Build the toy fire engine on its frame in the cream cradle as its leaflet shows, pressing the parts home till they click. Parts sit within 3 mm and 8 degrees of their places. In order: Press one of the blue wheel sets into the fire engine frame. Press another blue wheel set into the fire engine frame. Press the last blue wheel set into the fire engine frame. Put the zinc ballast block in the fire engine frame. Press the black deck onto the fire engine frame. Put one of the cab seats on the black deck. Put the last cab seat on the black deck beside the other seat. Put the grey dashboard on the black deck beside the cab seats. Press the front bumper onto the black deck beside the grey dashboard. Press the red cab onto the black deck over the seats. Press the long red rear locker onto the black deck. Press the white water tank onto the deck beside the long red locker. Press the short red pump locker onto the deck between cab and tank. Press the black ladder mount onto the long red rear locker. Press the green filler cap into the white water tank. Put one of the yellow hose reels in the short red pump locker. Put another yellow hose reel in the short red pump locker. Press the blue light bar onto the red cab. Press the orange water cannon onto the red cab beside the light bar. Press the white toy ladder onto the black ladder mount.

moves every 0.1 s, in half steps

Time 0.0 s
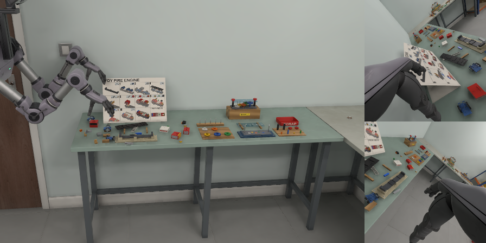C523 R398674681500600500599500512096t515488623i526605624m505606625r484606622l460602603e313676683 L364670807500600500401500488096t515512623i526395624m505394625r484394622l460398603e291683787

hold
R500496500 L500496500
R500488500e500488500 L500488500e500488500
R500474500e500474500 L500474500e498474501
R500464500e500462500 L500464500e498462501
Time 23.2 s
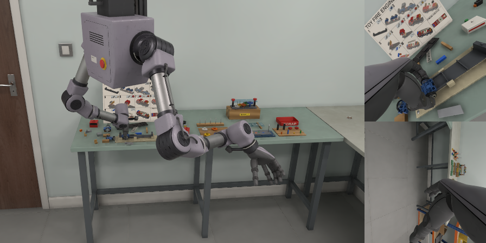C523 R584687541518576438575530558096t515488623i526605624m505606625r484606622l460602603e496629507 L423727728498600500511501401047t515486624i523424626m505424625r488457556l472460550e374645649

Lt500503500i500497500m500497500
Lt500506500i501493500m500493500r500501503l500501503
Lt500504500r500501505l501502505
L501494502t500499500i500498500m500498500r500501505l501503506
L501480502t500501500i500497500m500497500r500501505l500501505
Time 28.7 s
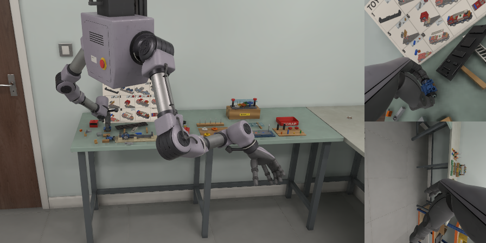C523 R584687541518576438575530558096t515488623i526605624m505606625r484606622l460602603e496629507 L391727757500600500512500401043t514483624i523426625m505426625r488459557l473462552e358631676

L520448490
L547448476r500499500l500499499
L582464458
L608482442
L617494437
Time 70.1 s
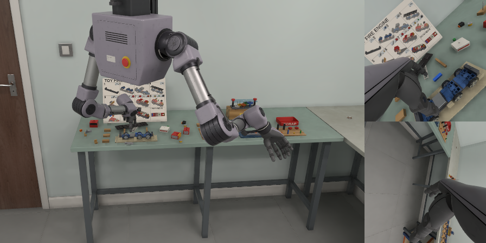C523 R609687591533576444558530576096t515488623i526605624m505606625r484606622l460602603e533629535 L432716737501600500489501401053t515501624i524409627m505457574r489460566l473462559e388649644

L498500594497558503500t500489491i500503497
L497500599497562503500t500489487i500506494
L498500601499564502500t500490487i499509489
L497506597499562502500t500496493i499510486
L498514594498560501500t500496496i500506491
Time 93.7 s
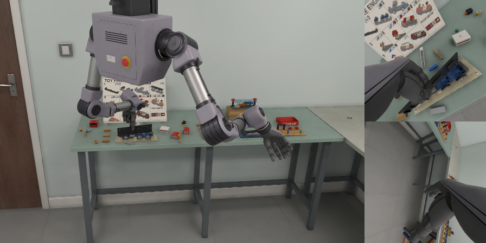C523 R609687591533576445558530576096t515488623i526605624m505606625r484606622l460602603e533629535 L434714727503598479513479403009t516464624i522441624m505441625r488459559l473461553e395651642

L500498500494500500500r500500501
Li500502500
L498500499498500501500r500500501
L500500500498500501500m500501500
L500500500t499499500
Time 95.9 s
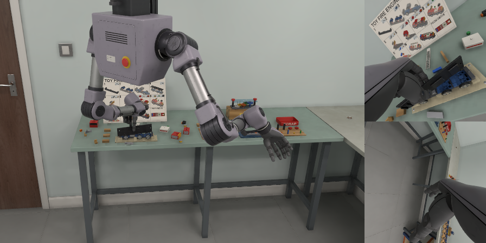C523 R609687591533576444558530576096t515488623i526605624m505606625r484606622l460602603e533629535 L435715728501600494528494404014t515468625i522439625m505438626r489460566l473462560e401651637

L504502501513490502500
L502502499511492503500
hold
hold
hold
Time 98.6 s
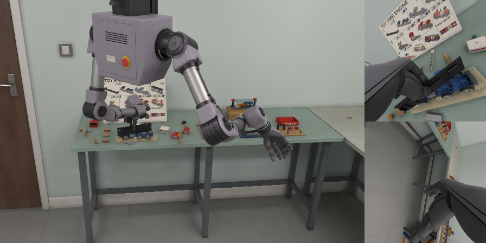C523 R609687591533576445558530576096t515488623i526605624m505606625r484606622l460602603e533629535 L435715728500600500534500406000t515460624i521446625m505447625r488458556l472461552e403651635

L500488500
L500492500
hold
L500498500
hold
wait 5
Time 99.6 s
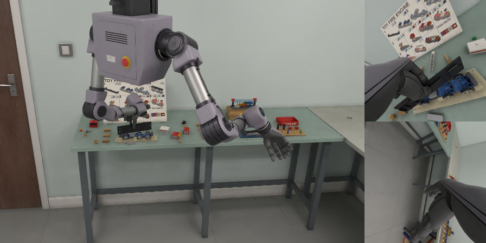C523 R609687591533576444558530576096t515488623i526605624m505606625r484606622l460602603e533629535 L435712728500600500534500406000t515460624i521446625m505447625r488458556l472461551e403651634

L501500498496508499500
L503500497491516498500
L503498497487520498500
L503498495484522496500
L505500494484522496500
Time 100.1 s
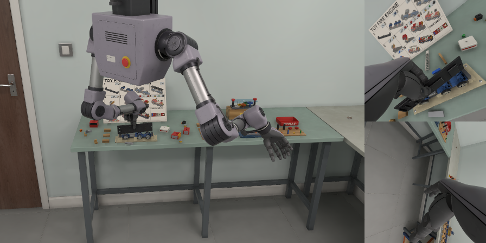C523 R609687591533576445558530576096t515488623i526605624m505606625r484606622l460602603e533629535 L436712727501600491520491403000t515460624i521446625m505447625r488458556l472461551e400651636

L505500494485522498500
L503502497489516499500
L502506499491510498500
L500506500493506498500
L501504502496504499500
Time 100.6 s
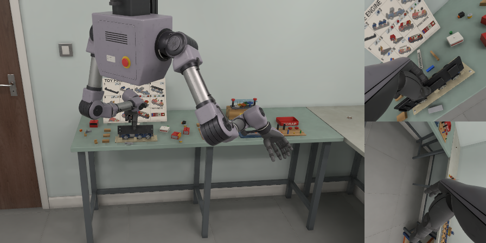C523 R609687591533576445558530576096t515488623i526605624m505606625r484606622l460602603e533629535 L436713725501598481507481402000t515460624i521446625m505447625r488458556l472461551e397651640

hold
L502502499498502501500
L500500500
hold
hold
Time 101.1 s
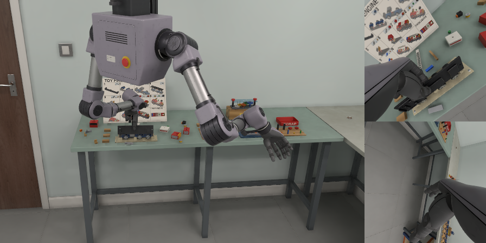C523 R609687591533576445558530576096t515488623i526605624m505606625r484606622l460602603e533629535 L437714725501598480506480402000t515460624i521446625m505447625r488458556l472461551e397651641

hold
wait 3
L500504500499502496500
L498506501500502494500
L497506503
hold
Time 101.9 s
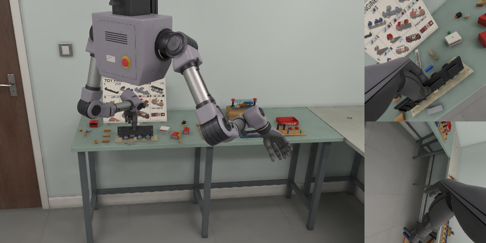C523 R609687591533576445558530576096t515488623i526605624m505606625r484606622l460602603e533629535 L436715726503598480504479402000t515460624i521446625m505447625r488458556l472461551e396651641

L502502501
L500502500
L501502502
L499502502
L499500504
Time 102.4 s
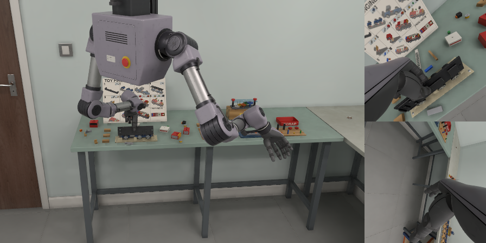C523 R609687591533576445558530576096t515488623i526605624m505606625r484606622l460602603e533629535 L436715726503598480504480402000t515460624i521446625m505447625r488458556l472461551e396651641

hold
L501500502
hold
hold
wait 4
L499500498507498504500t502489496i500506498m500505497
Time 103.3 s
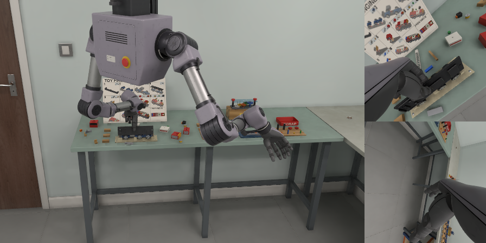C523 R609687591533576444558530576096t515488623i526605624m505606625r484606622l460602603e533629535 L436715727503598480504480402000t515460624i521446625m505447625r488458556l472461551e396651642

L501500496514498506500t500501500i500501500m500501500
L503500495516496504500i500499500m500499500
L501502498515494502500
L499502498517494501500t500500499i500499500m500499500
L501504496519496501500t500501500i500499500m500499500
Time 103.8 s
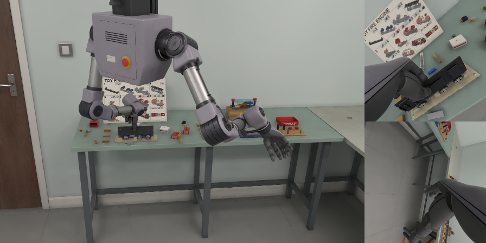C523 R609687591533576444558530576096t515488623i526605624m505606625r484606622l460602603e533629535 L437715726500600495509495401003t515462624i521444625m505445626r488458556l472461551e399650635

L501504496519496501500t500505500i501495500m500495500r500500501
L499504498520496503500t500510500i501491500m500489499r500501505l500501504
L500504500518496503500t500512500i501489500m500488499r500502506l501502505
L502506499517496501500t500512500i501489500m500489500r500502506l501502506
L500506500517498501500t500511500i501489500m500490500r500501505l500501504
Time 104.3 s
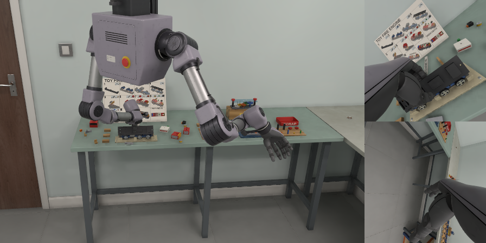C523 R609687591533576445558530576096t515488623i526605624m505606625r484606622l460602603e533629535 L437717727498599512512512401029t515475624i522431625m505431625r489460562l473463557e400649630

L499508498515500502500t500509500i501490500m500491500r500500504l500500503
L499508498513500501500
L502508499511500501500
L500508500509500502500r500500501
L501508502508502500500
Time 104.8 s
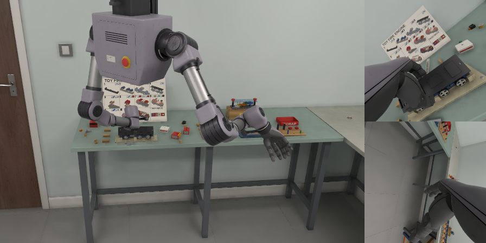C523 R609687591533576444558530576096t515488623i526605624m505606625r484606622l460602603e533629535 L437719727497598522512522403045t515483624i523423625m505423625r489460566l473462559e399649629

L501510502
L499510502502500499500
hold
hold
hold
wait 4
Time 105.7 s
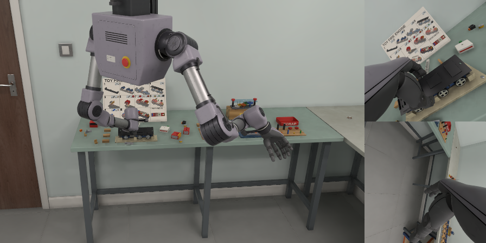C523 R609687591533576444558530576096t515488623i526605624m505606625r484606622l460602603e533629535 L437720727497597524512524404045t515483624i523423625m505423625r489460566l473462559e399649630

L499502502498498501500t500503500i500497500m500497500
L498502507494498500500
L498502509489500499500
L500502506485500500500t500502500i500499500
L499502504485500498500i500501500
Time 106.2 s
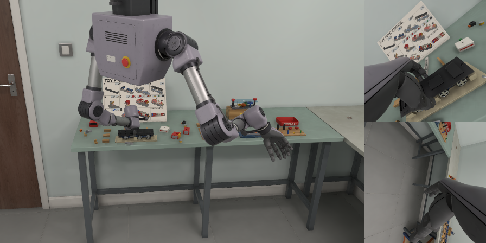C523 R609687591533576445558530576096t515488623i526605624m505606625r484606622l460602603e533629535 L436721728497599516512517402051t515486624i524420625m505420625r489460566l473462559e399650632

L501504504483500499500
L499504504483500499500t500499500
L501504502483500499500t500499500
L500506500483500499500
L501506502485500498500
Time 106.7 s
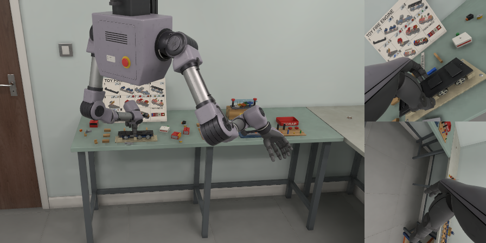C523 R609687591533576445558530576096t515488623i526605624m505606625r484606622l460602603e533629535 L436722729499600501512501401051t515486624i523420625m505420625r489460566l473462559e400651636

L499504502487500499500
L498504501487500499500
L500502500491500498500
L500500500496500499500
L500500500
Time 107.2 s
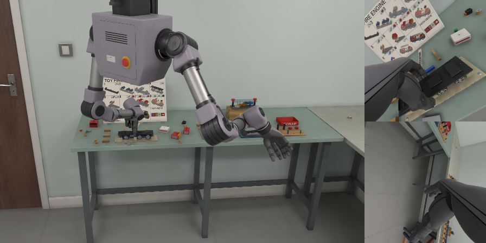C523 R609687591533576445558530576096t515488623i526605624m505606625r484606622l460602603e533629535 L436723729501600493512493401051t515486624i523420625m505420625r489460566l473462559e400651639

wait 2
Lt500502500i500498500m500498500
Lt500505500i501495500m500495500
Lt500507500i501493500m500494500
Lt500505500
Li500498500
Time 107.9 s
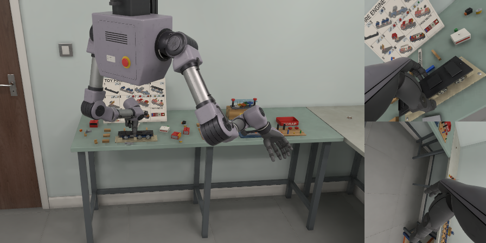C523 R609687591533576444558530576096t515488623i526605624m505606625r484606622l460602603e533629535 L436723729500600492512492401062t515492624i524414625m505415625r489460566l473462559e400652639

hold
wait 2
L500498500
L502486499
L504474501500502500500
L515472502504518501500
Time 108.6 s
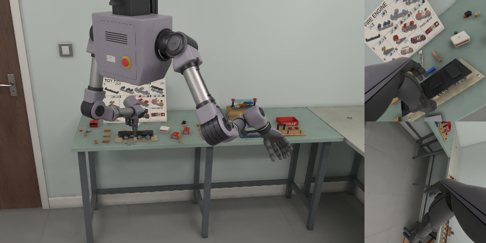C523 R609687591533576444558530576096t515488623i526605624m505606625r484606622l460602603e533629535 L437719729500600493510493401063t515492624i524414625m505414625r489460566l473462559e400651639

L526476503510534499500
L528482502510536499500
L522490504508528498500
L512496505504516499500
L502498501
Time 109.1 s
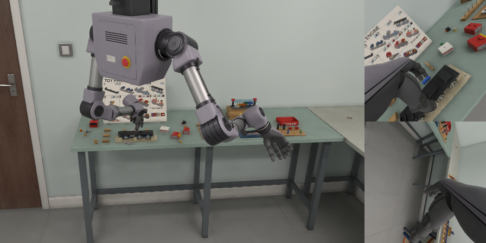C523 R609687591533576444558530576096t515488623i526605624m505606625r484606622l460602603e533629535 L442716730500600499486499401063t515492624i524414625m505414625r489460566l473462559e399651637

hold
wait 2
Lt500502501i500497501m500505499
Lt500508501i501491501m500521490
Lt500515500i501485500m500536472
Lt500517498i501485498m500535460
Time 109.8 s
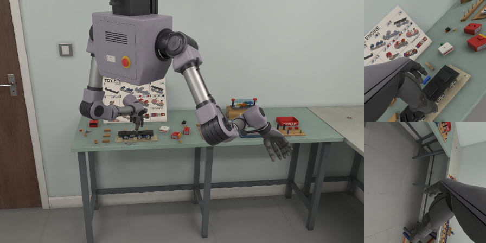C523 R609687591533576444558530576096t515488623i526605624m505606625r484606622l460602603e533629535 L442716730500600499486499401065t515500625i525405626m505436614r489460566l473462559e399651637

Lm500521461
hold
Lm500501491
Lm500500497
hold
Lt501496501i500501501
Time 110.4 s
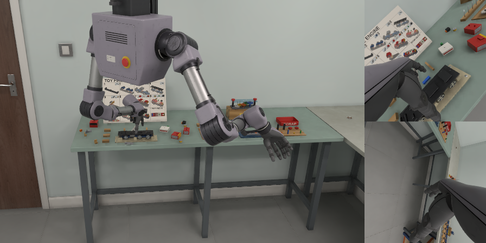C523 R609687591533576444558530576096t515488623i526605624m505606625r484606622l460602603e533629535 L442716730500600499486499401071t515512623i526395624m505456575r489460566l473462559e399651637

Lt500496501i499508501
L500502500t500495501i499509501
Lt500494501
Lt500494500i499505500
Lt500495500i499506500
Lt500496500
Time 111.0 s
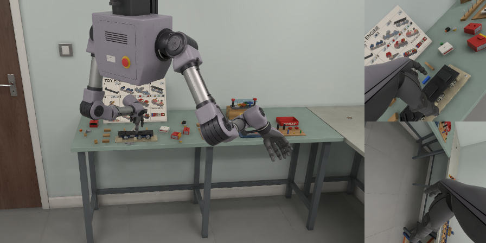C523 R609687591533576445558530576096t515488623i526605624m505606625r484606622l460602603e533629535 L442716730500600499486499401055t515502624i525407626m505456575r489460566l473462559e399651637

Lt500495500i500505498
Lt500495500i500506495
Lt500496498i500505493
Lt500496496i500504493
Lt500495493i500504493
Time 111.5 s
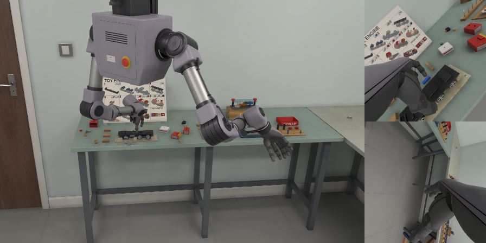C523 R609687591533576444558530576096t515488623i526605624m505606625r484606622l460602603e533629535 L442716730500600499486499401044t515495623i524416619m505456575r489460566l473462559e399651637

Lt500495493i500505493
Lt500495493i500505493
Lt500496493i500505495
Lt500496493i500505498
Lt500496495i500504500
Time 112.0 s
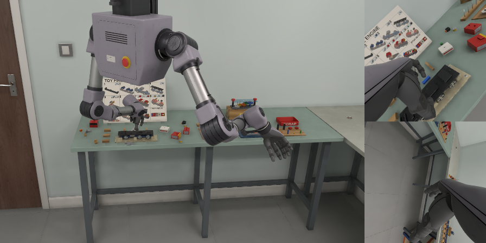C523 R609687591533576445558530576096t515488623i526605624m505606625r484606622l460602603e533629535 L442716730500600499486499401032t516487612i524424609m505456575r489460566l473462559e399651637

Lt500495497i500505500
Lt500495499i500505500
Lt500496499i500505500
Lt500496499i500505500
Lt500495500i500505500
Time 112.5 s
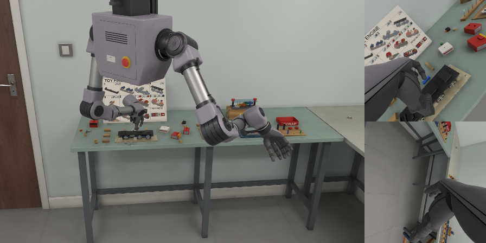C523 R609687591533576444558530576096t515488623i526605624m505606625r484606622l460602603e533629535 L442716730500600499486499401022t516481608i523432610m505456575r489460566l473462559e399651637

Lt500495500i500505500
Lt500496500i500505500
Lt500497500i500505500
Lt500497500i500505500
Lt500497500i500505500
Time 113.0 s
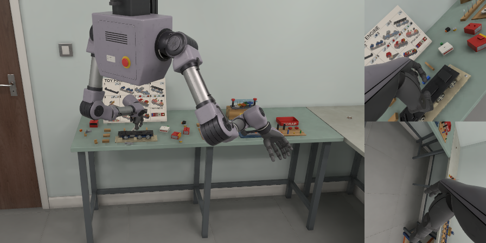C523 R609687591533576444558530576096t515488623i526605624m505606625r484606622l460602603e533629535 L442716730500600499486499401012t516475609i522439610m505456575r489460566l473462559e399651637

Lt500496500i500505500
Lt500496500i500505500
Lt500495500i500505500
Lt500495500i500505500
Lt500495500i500505500
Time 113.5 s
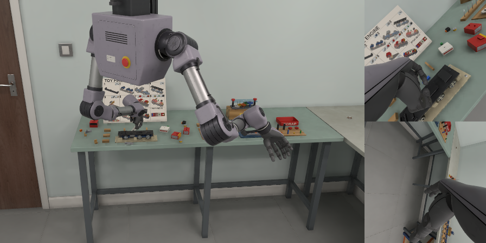C523 R609687591533576445558530576096t515488623i526605624m505606625r484606622l460602603e533629535 L442716730500600499486499401002t516468609i521447610m505456575r489460566l473462559e399651637

Lt500496500
Lt500495500
Lt500495500
Lt500495500
Lt500495500
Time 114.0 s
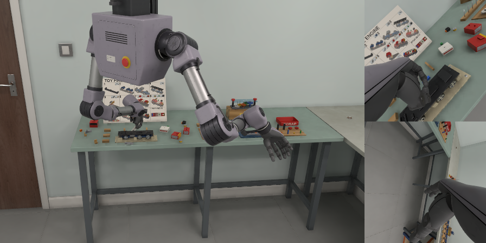C523 R609687591533576444558530576096t515488623i526605624m505606625r484606622l460602603e533629535 L442716730500600499486499401000t516462609i521450610m505456575r489460566l473462559e399651637

L500502500t500499499i500501499
Lt500497498i500503498m500500498r500500499l500500499
L500502500m500500497r500500497l500500498
L500502500m500500497
L500504500m500500497r500500497l500500498
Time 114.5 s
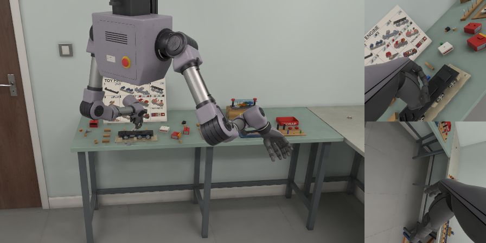C523 R609687591533576444558530576096t515488623i526605624m505606625r484606622l460602603e533629535 L442716730500600499486499401000t515460608i521450610m505456572r489460564l473462557e399651637

Lm500500497r500499498l500499498
L500502500m500500497r500499498
L500504500
L500504500l500500499
L500504500r500500499
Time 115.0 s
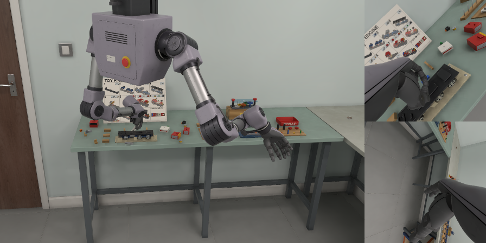C523 R609687591533576444558530576096t515488623i526605624m505606625r484606622l460602603e533629535 L442717730500600499486499401000t515460608i521450610m505456569r489459561l473462555e399651637

L500504500
L500504500
L500504500
L500504500
L500506500
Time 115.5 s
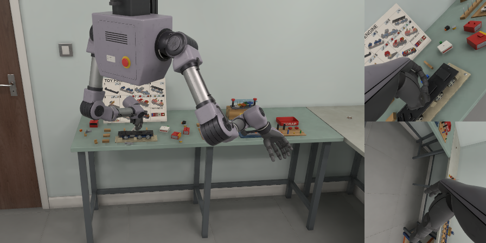C523 R609687591533576444558530576096t515488623i526605624m505606625r484606622l460602603e533629535 L442718730500600499486499401000t515460608i521450610m505456569r489459560l473462555e400651637

L500506500
L500504500
L500504500
L500506500
L500506500
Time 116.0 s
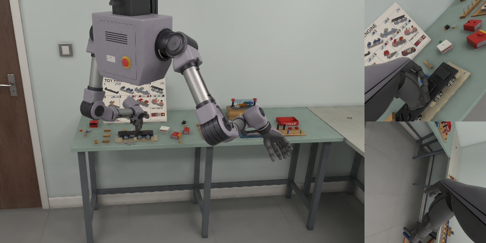C523 R609687591533576445558530576096t515488623i526605624m505606625r484606622l460602603e533629535 L442720730500600499486499401000t515460608i521450610m505456569r489459560l473462555e400651638

L500504500
L500504500
hold
L500504500
hold
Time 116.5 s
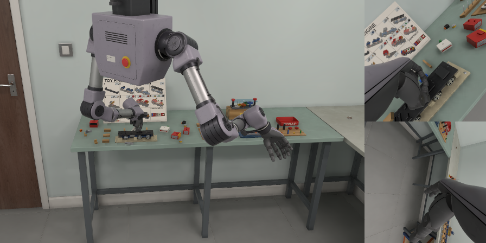C523 R609687591533576444558530576096t515488623i526605624m505606625r484606622l460602603e533629535 L442721730500600499486499401000t515460608i521450610m505456569r489459560l473462555e400651638

L500504500
hold
L500502500t501498499
L500502500
Lt500498499
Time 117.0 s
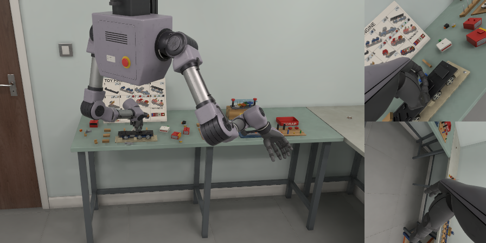C523 R609687591533576445558530576096t515488623i526605624m505606625r484606622l460602603e533629535 L442722730500600499486499401000t515460608i521450610m505456569r489459560l473462555e400651638

L500502500
hold
L500502500i500502499
hold
L500504500
L500508500t501494497i499506496
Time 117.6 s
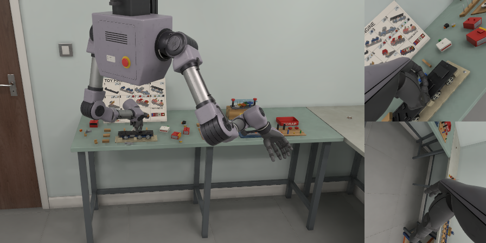C523 R609687591533576444558530576096t515488623i526605624m505606625r484606622l460602603e533629535 L442722730500600499486499401000t515460608i521450609m505456569r489459560l473462555e400651638

L500514500t502489494i499510493m500500498r500499499l500499499
L499520498t502488494i499511493m500500497r500499498l500499498
L498524494r500499497
L498530492m500500497l500499498
L497534490498500501500r500499498l500499498
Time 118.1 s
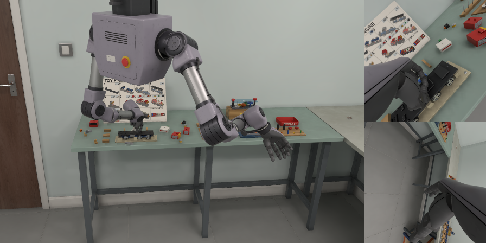C523 R609687591533576445558530576096t515488623i526605624m505606625r484606622l460602603e533629535 L442723731500600501486501401000t514460606i521453607m505456565r488458558l472461553e400651639

L497534490m500499498r500499498
Lm500499498
hold
hold
L497522490i499508496
L497512490t503491499i500503499m500501503r500501503l500501502
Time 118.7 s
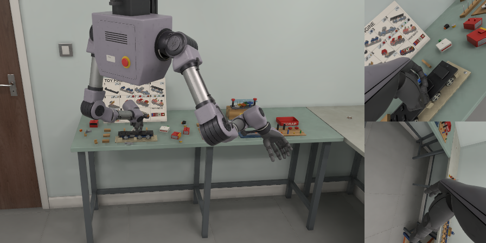C523 R609687591533576445558530576096t515488623i526605624m505606625r484606622l460602603e533630535 L442723731501600501486501401000t514461605i521453606m505455562r488457556l472460551e400651639

L498502492t502498501i500496501m500501506r500503506l500501504
L498494494t502503502i501492502m500503509r500501507l501502508
L499492498t501504502m500501508r500501506l501502506
Lm500500506r500501505l500501504
Li500498501
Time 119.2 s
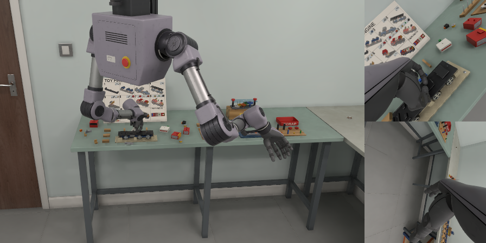C523 R609687591533576444558530576096t515488623i526605624m505606625r484606622l460602603e533629535 L442722730500600499486499401000t516462608i522445609m505458572r489459564l473462559e400651638

hold
L500498500t500502500i500498500
L495486497500496500500t500505500i500495500
L482472495500490500500t500509500i501492500
L451472487500476500500t500510500i501490500
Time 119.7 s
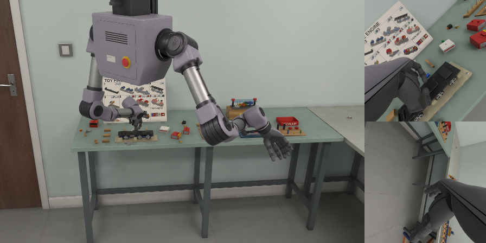C523 R609687591533576444558530576096t515488623i526605624m505606625r484606622l460602603e533629535 L441719729500600500489500401004t515467608i522440609m505457574r489460566l473462559e399651637

L417480478500462500500
L391490469500450500500
L380498466501442502500
L376500467501440502500
L378500466501440502500
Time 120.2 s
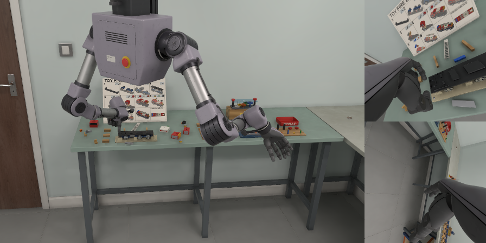C523 R609687591533576445558530576096t515488623i526605624m505606625r484606622l460602603e533629535 L410716721501600500540499408015t515474608i523432609m505457574r489460566l473462559e381644632

L374502466501440502500
L378508466500442500500
L389524469500446500500
L412542475501456502500
L448548486499472502500
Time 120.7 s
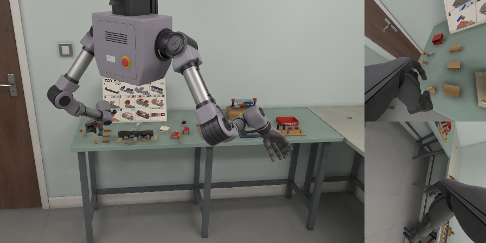C523 R609687591533576445558530576096t515488623i526605624m505606625r484606622l460602603e533629535 L383721713501600500575499434015t515474608i523432609m505457574r489460566l473462559e365635633

L482540495
L498526501
L500514500
L499506498
hold
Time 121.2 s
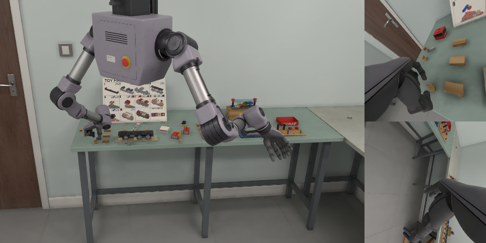C523 R609687591533576444558530576096t515488623i526605624m505606625r484606622l460602603e533629535 L381727713500600499578499437015t515474608i523432609m505457574r489460566l473462559e367637635

hold
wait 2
L501506502502506499500
L501514502502512499500
L501528502500510500500
L501536502
